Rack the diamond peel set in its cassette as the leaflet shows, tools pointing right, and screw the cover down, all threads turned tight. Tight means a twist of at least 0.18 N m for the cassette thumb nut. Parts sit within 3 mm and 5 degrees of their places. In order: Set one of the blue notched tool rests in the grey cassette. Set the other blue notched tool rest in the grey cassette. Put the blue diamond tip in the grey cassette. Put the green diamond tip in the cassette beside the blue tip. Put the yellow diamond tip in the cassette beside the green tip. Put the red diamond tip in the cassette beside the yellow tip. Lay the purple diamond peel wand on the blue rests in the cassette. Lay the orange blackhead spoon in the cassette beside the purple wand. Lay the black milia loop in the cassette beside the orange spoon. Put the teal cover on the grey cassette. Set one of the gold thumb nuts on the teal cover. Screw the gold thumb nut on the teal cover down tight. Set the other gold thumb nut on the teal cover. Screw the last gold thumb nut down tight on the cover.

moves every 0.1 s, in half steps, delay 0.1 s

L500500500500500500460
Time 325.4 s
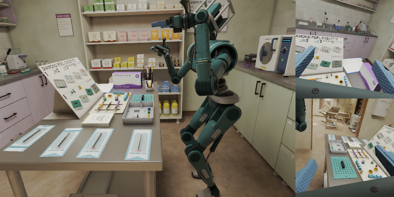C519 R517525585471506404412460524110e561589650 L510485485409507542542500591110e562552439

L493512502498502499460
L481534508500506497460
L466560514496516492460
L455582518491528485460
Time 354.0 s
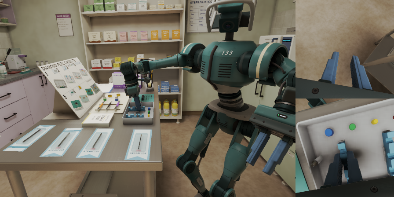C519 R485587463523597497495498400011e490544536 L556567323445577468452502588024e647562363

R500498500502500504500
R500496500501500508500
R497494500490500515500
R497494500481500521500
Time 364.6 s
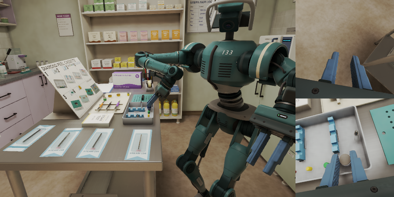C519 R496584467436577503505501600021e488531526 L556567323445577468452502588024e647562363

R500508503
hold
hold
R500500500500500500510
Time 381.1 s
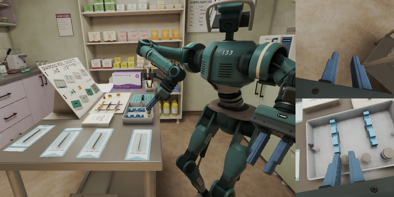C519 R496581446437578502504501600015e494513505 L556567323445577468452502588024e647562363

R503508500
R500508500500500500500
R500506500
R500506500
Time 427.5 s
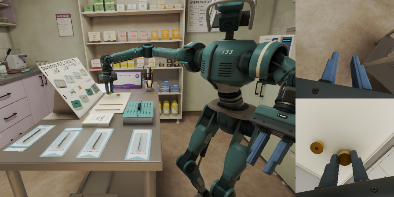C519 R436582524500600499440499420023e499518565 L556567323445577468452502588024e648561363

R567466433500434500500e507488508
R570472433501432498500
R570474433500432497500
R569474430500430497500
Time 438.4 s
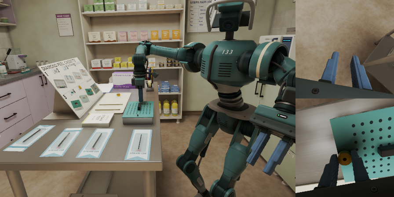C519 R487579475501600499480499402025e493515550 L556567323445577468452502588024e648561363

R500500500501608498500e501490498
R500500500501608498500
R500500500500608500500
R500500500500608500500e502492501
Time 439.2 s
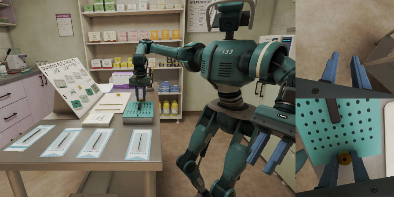C519 R487579475502600498402502522025e494511549 L556567323445577468452502588024e648561363

R500500500502608501500
R500500500500606500500
R500500500500608500500e503488497
R500500500501610498500
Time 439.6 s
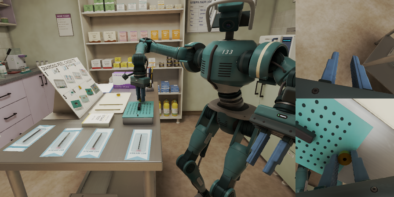C519 R487579475501600498448502585025e494510549 L556567323445577468452502588024e648561363

R499500502501608498500
R499500502500608500500
R499500502502606501500e503488497
R502500501502608501500
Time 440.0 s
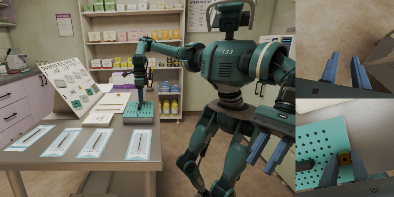C519 R487580475501600498524502597024e494508548 L556567323445577468452502588024e648561363

R502500501500608500500
R502500501501608498500e503488497
R502500501501608498500
R500500500501600498500
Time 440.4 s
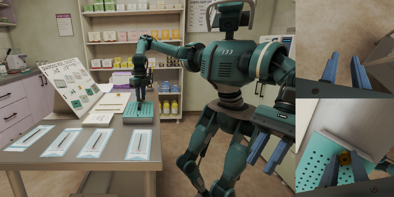C519 R487580475501600498586500550023e495506548 L556567323445577468452502588024e648561363

R500500500501564498500
hold
R500500500500504500500
hold
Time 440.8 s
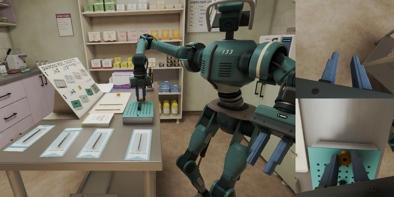C519 R487580475501600498597500524023e495505548 L556567323445577468452502588024e648561363

hold
R500500500500484500510
R500500500500462500508e500498500
R500500500500432500500
R500500500500408500500
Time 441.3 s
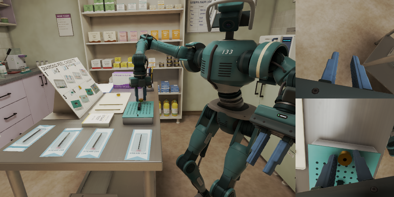C519 R487580475501600498591500542031e495505548 L556567323445577468452502588024e648561363

R500500500500396500500
R500500500500392500500
R500500500500392500500e499506502
R500500500500394500500
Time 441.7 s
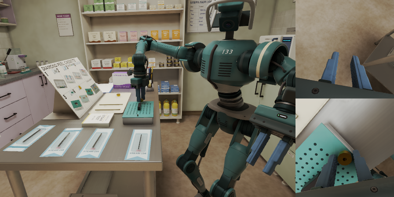C519 R487580475501600499536501593031e494508548 L556567323445577468452502588024e648561363

R500500500500392500500
R500500500498392499500
R500500500498392499500e500504503
R500500500499394502500
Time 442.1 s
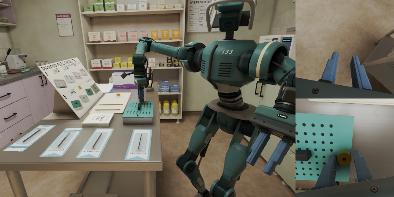C519 R487580475502600498458502591031e494510549 L556567323445577468452502588024e648561363

R501500498499392502500
R500500500500394500500
R500500500500392500500
R500502500500392500500e499504502
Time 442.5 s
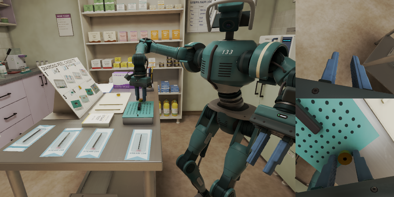C519 R487580475501600498406502533031e494512549 L556567323445577468452502588024e648561363

R500500500500392500500
R500500500500394500500
R500500500500394500500
R500500500498392499500e500502503
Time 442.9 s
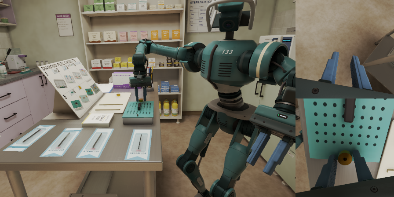C519 R487580475501600499410501457031e493514549 L556567323445577468452502588024e648561363

R500500500498392499500
R500500500499392502500
R500502500500392500500
R500500500500392500500
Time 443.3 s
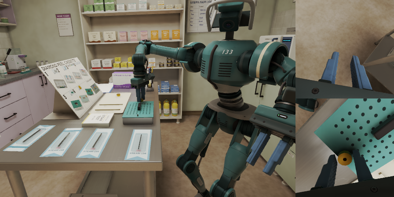C519 R487580475501600498469499405031e493515550 L556567323445577468452502588024e648561363

R500500500500392500500e500500500
R500500500500392500500
R501500498500392500500
R500500500500392500500
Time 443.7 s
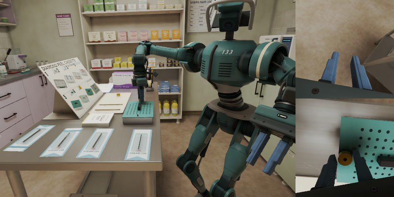C519 R487580475501600499546498411031e493516550 L556567323445577468452502588024e648561363

R500500500500394500500
R500500500500400500500e500500500
R500500500500436500500
R498500499499476502500
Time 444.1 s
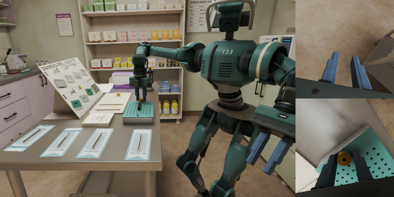C519 R487580475501600499594498465031e493517550 L556567323445577468452502588024e648561363

R500500500
R500500500500500500500
hold
R500500500500504500488
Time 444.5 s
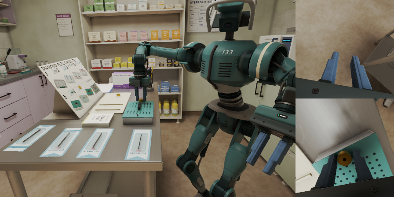C519 R487580475501600499595499470031e493517550 L556567323445577468452502588024e648561363

R500500500500518500500
R500500500500536500500
R500500500500566500500
R500500500500592500500
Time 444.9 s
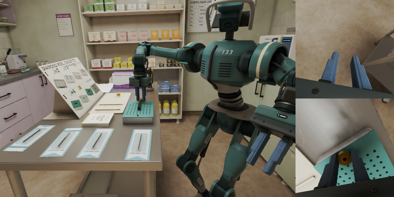C519 R487580475501600499587499451025e493517550 L556567323445577468452502588024e648561363

R500500500501604498492e500494497
R500500500501608498500
R500500500500606500500e502490501
R500500500500608500500
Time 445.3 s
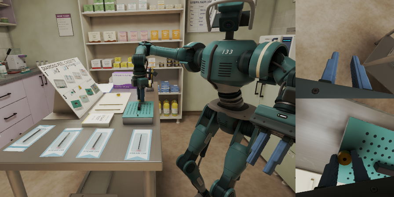C519 R487580475502600499529499404025e493515549 L556567323445577468452502588024e648561363

R500500500500608500500
R500500500500608500500e502494501
R500500500500606500504
R500500500500606500500e503490500
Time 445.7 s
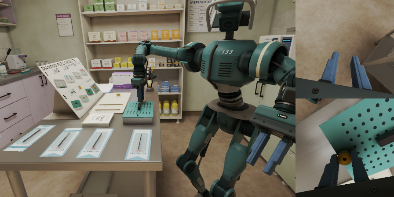C519 R487580475502600499452500412024e493514549 L556567323445577468452502588024e648561363

R500500500500608500500
R500500500500608500500
R500500500500610500500e501490498
R500500500500608500500
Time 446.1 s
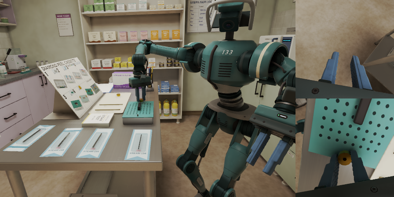C519 R487580475501600498404501473024e493513549 L556567323445577468452502588024e648561363

R500500500501608498500
R500500500501608498500
R500500500500608500500e503488497
R500500500500608500500
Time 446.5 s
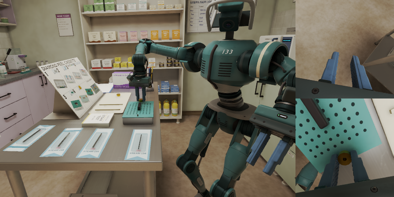C519 R487580475501600498413502549024e494511549 L556567323445577468452502588024e648561363

R500500500501608498500
R500500500501606498500
R500500500501608498500e503488497
R499500502502606501500
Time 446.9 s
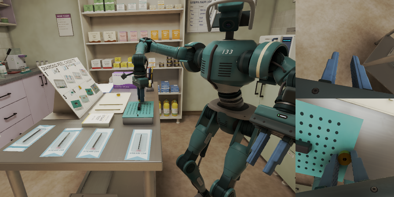C519 R487580475502600498475502597024e494509549 L556567323445577468452502588024e648561363

R499500502502608501500
R499500502501608498500e503488497
R499500502501608498500
R499500502503608500500
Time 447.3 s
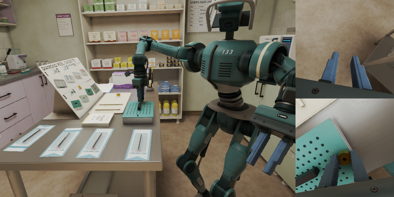C519 R487580475501600498551501586024e495507548 L556567323445577468452502588024e648561363

R499500502503608500500
R499500502501600498500e504486495
R499500502500564500500
hold
